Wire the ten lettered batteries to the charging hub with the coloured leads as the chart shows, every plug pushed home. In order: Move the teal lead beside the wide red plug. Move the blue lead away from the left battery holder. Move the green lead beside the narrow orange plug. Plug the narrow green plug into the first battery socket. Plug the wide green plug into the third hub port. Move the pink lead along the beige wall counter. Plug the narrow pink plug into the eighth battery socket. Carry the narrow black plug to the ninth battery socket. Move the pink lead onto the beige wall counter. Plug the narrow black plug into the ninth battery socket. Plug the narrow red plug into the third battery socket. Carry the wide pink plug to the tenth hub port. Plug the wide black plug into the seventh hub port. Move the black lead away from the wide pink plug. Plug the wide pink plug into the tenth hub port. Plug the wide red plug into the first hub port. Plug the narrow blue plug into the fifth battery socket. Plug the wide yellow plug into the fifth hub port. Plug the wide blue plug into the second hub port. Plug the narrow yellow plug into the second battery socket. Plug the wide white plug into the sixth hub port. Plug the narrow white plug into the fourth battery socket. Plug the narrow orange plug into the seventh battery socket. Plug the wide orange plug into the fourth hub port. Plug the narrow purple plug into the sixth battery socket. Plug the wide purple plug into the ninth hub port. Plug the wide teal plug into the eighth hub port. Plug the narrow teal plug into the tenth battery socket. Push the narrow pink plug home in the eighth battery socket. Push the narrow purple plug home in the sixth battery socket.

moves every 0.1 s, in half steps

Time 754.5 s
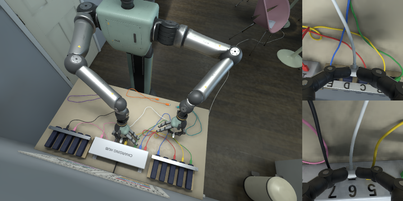C562 R468734301492591459598499479010t500484630i523602630m500512631r477603628e419634369 L549720308484590460596506473007t500515629i523404634m500490631r477397629e611627385

R494498489
R494498487
R493496483
R491496478
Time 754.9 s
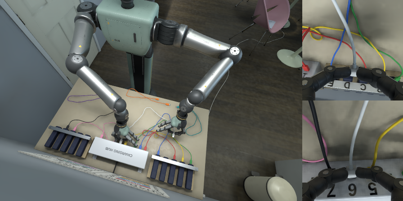C562 R468734300493591459598499479010t500484629i523602630m500512631r477603628e420634370 L549720308484590460596506473007t500515629i523404634m500490631r477397629e611627385

R490496472
R488496470
R488496470
hold
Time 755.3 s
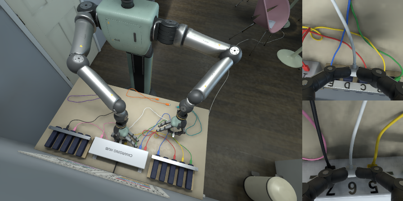C562 R468734298493591460598499479010t500484629i523602630m500512630r477603628e421635370 L549720308484590460596506473007t500515629i523404634m500490631r477397629e611627385

hold
R494496485
R494498489
hold
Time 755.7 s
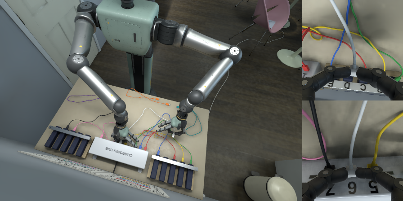C562 R468734298493591459598499479010t500484629i523602630m500512630r477603628e421635370 L549720308484590460596506473007t500515629i523404634m500490631r477397629e611627385

hold
hold
R497498495t500499499i500500499m500504500r500500501
R498498500t500495500m500509500
Rt500492501i500501499m500512500
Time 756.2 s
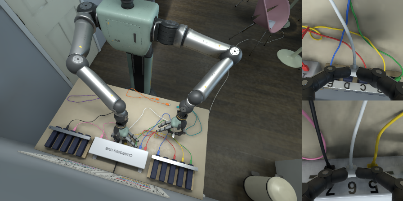C562 R467734298492591459598499479012t500483629i523601630m500513630r477604628e421635369 L549720308484590460596506473007t500515629i523404634m500490631r477397629e611627385

R498492502t500491501r500501499
R495470503i500502497r500501499e502478498
R491444507t500496500i500503496m500504501r500501499
R470426522502498500500t500501499i500503497m500500501r500501499
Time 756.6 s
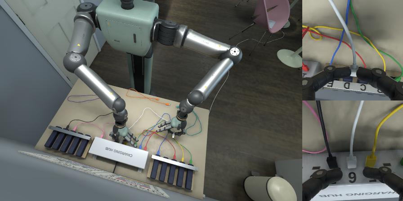C562 R467728298492591458598499479029t500476629i523601631m500523630r477603629e419630369 L549720307484590460596506473007t500515629i523404634m500490631r477397629e611627385

R444422538502492500500m500498500r500500499 L498498500
R417440552504488499500t500502500 L490506484500502500500
R404464560506486499500i500503497e385458527 L481516467
R397480563506484499500i500502498m500499500r500502498e383468537 L474528445502502502500
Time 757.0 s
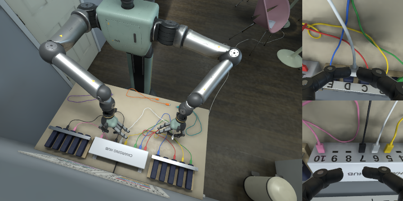C562 R451715308496591460599499487026t500477629i523602630m500521631r477600632e396618373 L547722304483590461596506473007t500515629i523404634m500490631r477397628e608626380

R395486565506484501500r500502498e386478545 L470538431502502502500
R397490565506482501500e390482554 L474540435502504502500
R397492567508480499500e395484563 L478536444
R399494567508480499500e400490570 L484524457
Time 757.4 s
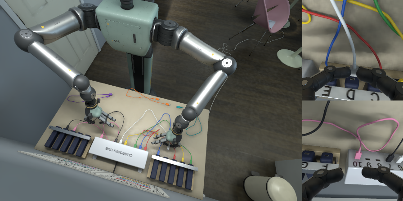C562 R429713322501593463600499501026t500477629i523601630m500521631r477598633e371613386 L542731289481591463595508471007t500515629i523404634m500490631r477397628e598627366

R397494567506480501500r500502498e407490577 L489514468
R397496567506480501500 L494504485
R397496565508480501500 L498500498
R397498565508480501500r500503498
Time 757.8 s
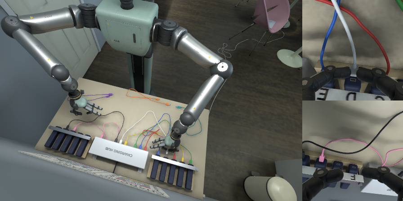C562 R406712337506595468599499516026t500477629i523601630m500521631r477597634e351612405 L540733284481591462595508471007t500515629i523404634m500490631r477397628e594628362

R397498565506480503500
R399498563506480503500r500504497e449502593
R397496563506482501500r500504496e457506595
R397496563506484501500e461526597
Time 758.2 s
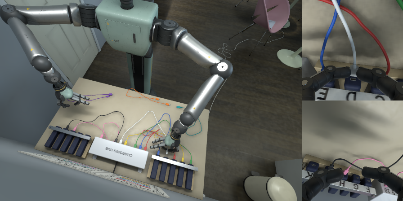C562 R383711351509596473595499531026t500477629i523601630m500521631r477600631e339614428 L540733284481591462595508471007t500515629i523404634m500490631r477396628e594628362

R399496563506484503500r500503497
R397496565506486503500
R401494562504488503500
R406494558502492502500
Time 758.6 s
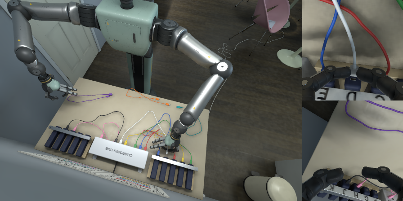C562 R361711365511597477591499541026t500477629i523601630m500521631r477600632e333620450 L540733284481591462595508471007t500515629i523404634m500490631r477396628e594628362

R417492552r500504496
R435494543
R455496529
R477496515
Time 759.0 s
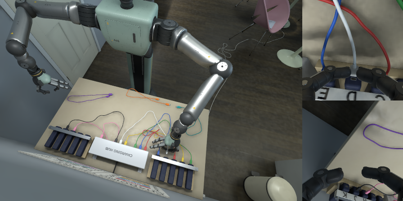C562 R347710374511597477591500543026t500477629i523601630m500521631r477600631e333624462 L540733285481591462595508471007t500515629i523404634m500490631r477396628e594628362

hold
hold
hold
hold
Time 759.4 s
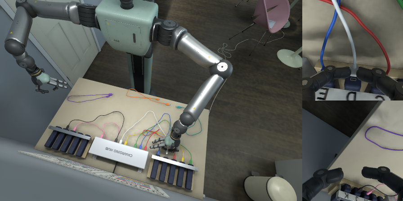C562 R346709374510597478591500542026t500477629i523601630m500521631r477600631e333624463 L540733284481591462595508471007t500515629i523404634m500490631r477396628e594628362

L502498502
R504500501 L504498503
hold
hold
hold
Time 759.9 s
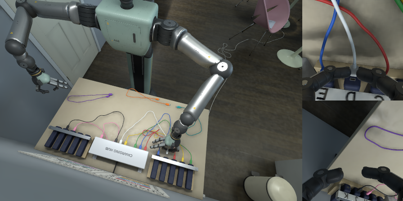C562 R346710374510597478591500542026t500477629i523601630m500521631r477600631e333624462 L540733284481591462595508471007t500515629i523404634m500490631r477396628e594628362

L499500494500502500500
L496502487500502498500
R500498502 L494502485
L496500487
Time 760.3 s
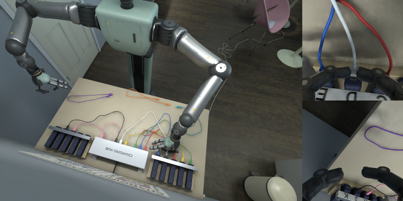C562 R346710374510597478591500542026t500477629i523601630m500521631r477600631e333624462 L540734282481591463595507470007t500515629i523404634m500490631r477396628e592628360

L498498490
L497498493
L499498496
L498498498
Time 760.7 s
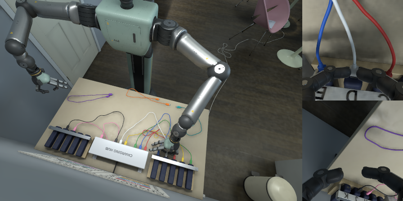C562 R346710374510597478591500542026t500477629i523601630m500521631r477600631e333624462 L539734280481591463595507470007t500515629i523404634m500490631r477396628e590628359

L500498498
L503498496
L501498492500502500500
L498498490500504500500
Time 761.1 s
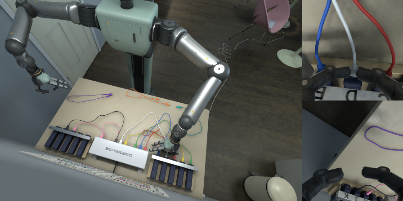C562 R346710374510597478591500542026t500477629i523601630m500521631r477600631e333624462 L539734280481591463595507469007t500515629i523404634m500490631r477396628e590628359

L497496483
L495496479
L495496481
L495496481
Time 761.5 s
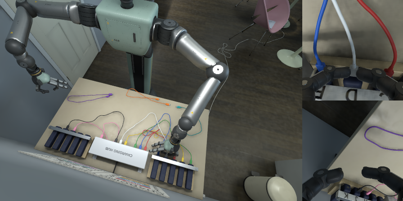C562 R346710374510597478591500542026t500477629i523601630m500521631r477600631e333624462 L539734278481591464595507468007t500514629i523404634m500490631r477396628e588628358

hold
hold
L498496490
L497496491
hold
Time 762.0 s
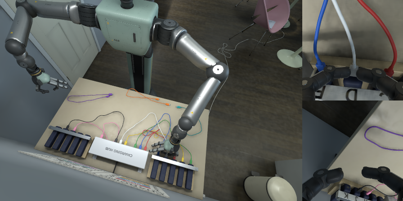C562 R346710374510597478591500542026t500477629i523601630m500521631r477600631e333624462 L539734278481591464595507468007t500514629i523404634m500490631r477396628e588628358

L497496491
hold
hold
R516480502 L499496496t500491494i500501501m500515491r500499500
R536464506500498500500 L498496498t500499500i500499500m500501500
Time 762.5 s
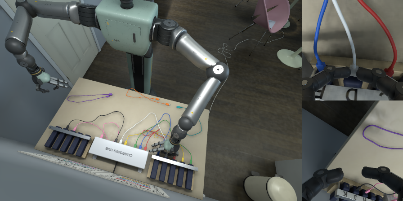C562 R348707374510597478591500543026t500477629i523601630m500521631r477600631e333624462 L539733278481591463595507468007t500515629i523404634m500490631r477396628e589628358

R571474509500492500500 L500498500t500501500i500499500m500499500
R605496514498484498500 L500492498i500500499r500500501
R621510519498480498500e499490480 L500472500t500502500i500501500r500502502
R623514519497476495500e501484468 L503446507500502500500t500502500m500498500r500501501
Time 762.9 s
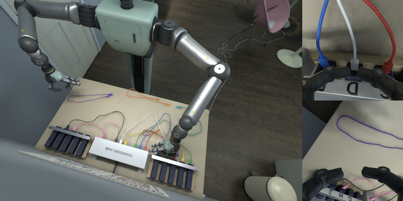C562 R371706377514597478585500553026t500477629i523601630m500521631r477600631e333623461 L539729278481591463594507468009t500516629i523406637m500489631r477397629e590627358

R621514519497472495500 L520428529500508498500t500505500i500501500m500494500
R621514519497470495500 L540426555503514496500t500508500m500491500
R621514519497468493500 L557450576505518497500t500506500i500488490m500492500
R621512517497468493500e510484423 L567476587507520495500t500503500i500489491
